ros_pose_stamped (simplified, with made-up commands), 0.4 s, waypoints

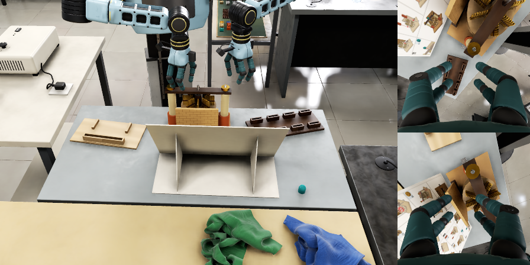R 401 -3 1062, 0 0 -100, -79 62 0, 41, tips 18 -29 131, 19 29 131, -19 28 131, -19 -29 131. L 402 198 1063, 0 0 -100, -95 -33 0, 41, tips 18 29 131, 19 -28 131, -19 -29 131, -19 28 131. Base. Camera 1462 -130 1754, -74 13 -65, 18 98 -1
right_pose: {position: {x: 0.4008, y: -0.0026, z: 1.0616}, orientation: {x: 0.437, y: -0.899, z: -0.001, w: 0.000}}
right_gripper: {position: 0.0410}
right_thumb: {thumb_x: 0.0183, thumb_y: -0.0286, thumb_z: 0.1308}
right_index: {index_x: 0.0186, index_y: 0.0286, index_z: 0.1308}
right_middle: {middle_x: -0.0186, middle_y: 0.0285, middle_z: 0.1306}
right_ring: {ring_x: -0.0186, ring_y: -0.0286, ring_z: 0.1306}
left_pose: {position: {x: 0.4016, y: 0.1977, z: 1.0628}, orientation: {x: -0.814, y: 0.580, z: 0.000, w: 0.002}}
left_gripper: {position: 0.0409}
left_thumb: {thumb_x: 0.0183, thumb_y: 0.0287, thumb_z: 0.1311}
left_index: {index_x: 0.0186, index_y: -0.0285, index_z: 0.1313}
left_middle: {middle_x: -0.0186, middle_y: -0.0289, middle_z: 0.1310}
left_ring: {ring_x: -0.0186, ring_y: 0.0281, ring_z: 0.1308}
base: {forward: 0.0000, left: 0.0000, turn_left: 0.000}

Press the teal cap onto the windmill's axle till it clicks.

right_pose: {position: {x: 0.4022, y: 0.0003, z: 1.0610}, orientation: {x: 0.437, y: -0.899, z: -0.001, w: 0.001}}
right_gripper: {position: 0.0412}
right_thumb: {thumb_x: 0.0183, thumb_y: -0.0287, thumb_z: 0.1308}
right_index: {index_x: 0.0186, index_y: 0.0288, index_z: 0.1308}
right_middle: {middle_x: -0.0186, middle_y: 0.0286, middle_z: 0.1306}
right_ring: {ring_x: -0.0186, ring_y: -0.0287, ring_z: 0.1306}
left_pose: {position: {x: 0.4030, y: 0.2006, z: 1.0616}, orientation: {x: -0.814, y: 0.580, z: 0.001, w: 0.001}}
left_gripper: {position: 0.0412}
left_thumb: {thumb_x: 0.0183, thumb_y: 0.0288, thumb_z: 0.1311}
left_index: {index_x: 0.0186, index_y: -0.0287, index_z: 0.1313}
left_middle: {middle_x: -0.0186, middle_y: -0.0290, middle_z: 0.1310}
left_ring: {ring_x: -0.0186, ring_y: 0.0282, ring_z: 0.1308}
base: {forward: 0.0166, left: 0.0723, turn_left: -0.147}
